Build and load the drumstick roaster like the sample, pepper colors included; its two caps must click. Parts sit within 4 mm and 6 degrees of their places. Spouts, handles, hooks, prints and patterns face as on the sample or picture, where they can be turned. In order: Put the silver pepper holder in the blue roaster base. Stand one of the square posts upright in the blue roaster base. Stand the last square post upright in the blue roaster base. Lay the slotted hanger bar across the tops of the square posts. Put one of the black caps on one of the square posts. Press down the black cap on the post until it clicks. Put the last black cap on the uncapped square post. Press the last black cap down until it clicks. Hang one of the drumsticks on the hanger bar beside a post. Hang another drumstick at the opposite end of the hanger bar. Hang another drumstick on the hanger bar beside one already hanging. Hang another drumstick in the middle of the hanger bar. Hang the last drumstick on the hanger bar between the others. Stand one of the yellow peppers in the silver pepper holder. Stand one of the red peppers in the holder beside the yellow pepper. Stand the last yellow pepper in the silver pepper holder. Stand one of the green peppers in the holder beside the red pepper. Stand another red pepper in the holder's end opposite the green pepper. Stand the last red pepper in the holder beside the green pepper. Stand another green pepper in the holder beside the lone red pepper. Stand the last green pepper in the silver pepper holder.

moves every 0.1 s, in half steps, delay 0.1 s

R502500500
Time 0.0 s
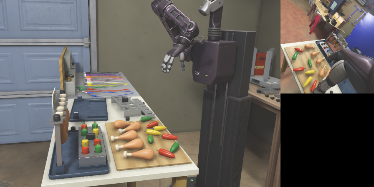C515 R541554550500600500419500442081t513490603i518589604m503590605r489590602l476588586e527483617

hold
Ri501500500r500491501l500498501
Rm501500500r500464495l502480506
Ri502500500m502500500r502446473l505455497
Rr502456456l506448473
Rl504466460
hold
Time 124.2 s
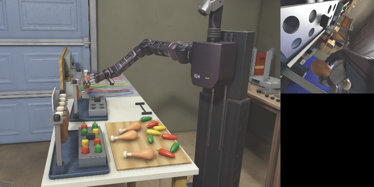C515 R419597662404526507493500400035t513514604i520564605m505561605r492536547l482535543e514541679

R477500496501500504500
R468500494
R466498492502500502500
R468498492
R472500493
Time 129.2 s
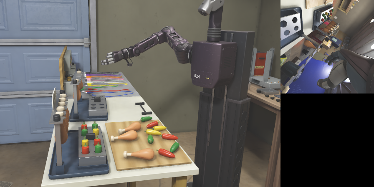C515 R448561643403524507493501400050t512508604i520571605m505570605r492534555l482533550e546522691

hold
hold
R498502492500500498500
R493510485499498494500
R486520472496496489500
R479530457495492483500
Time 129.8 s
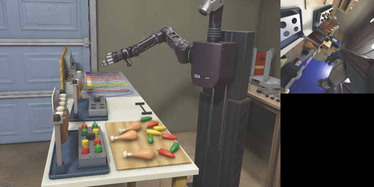C515 R447563640404528506494500400050t512508604i520571605m505570605r492534555l482533550e543522691

R474540442493490477500
R471548426494488471500
R472556410493488465500
R473560395492486461500
R479566382493486454500
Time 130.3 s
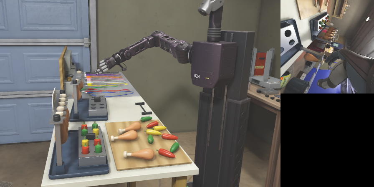C515 R440578619417555493504493400050t512508604i520571605m505570605r492534555l482533550e525531686

R486568368492486451500
R499568360494486448500
R513566349495486446500
R526562344499488443500
R540556341503488442500
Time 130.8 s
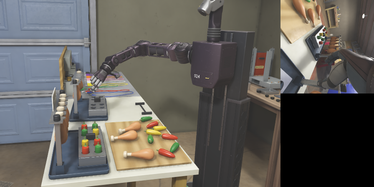C515 R441594587448583483511487401050t512508604i520571605m505570605r492534555l482533550e501547667

R555548344505488444500
R570542350507488444500
R580532356512488445500
R588524367514488448500e471548373
R595518380515488452500e485546381
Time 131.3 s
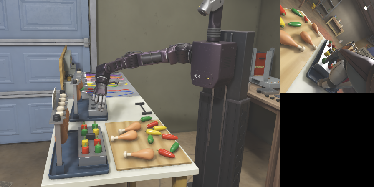C515 R462605548498599489515489402050t512508604i520571605m505570605r492534555l482533550e488560636

R598512395516490456500e494542389
R593506412517490460500e501532400
R585500426516490466500e507526411
R574498443515490473500e510518425
R563496455512492479500e511514441
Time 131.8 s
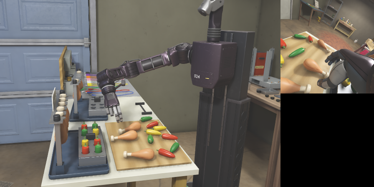C515 R482606530527596502520497402050t512508604i520571605m505571605r492534555l482533550e489568612

R549496468509494484500e510512455
R533496479506496491500
R517498491
hold
R502498502500500500500
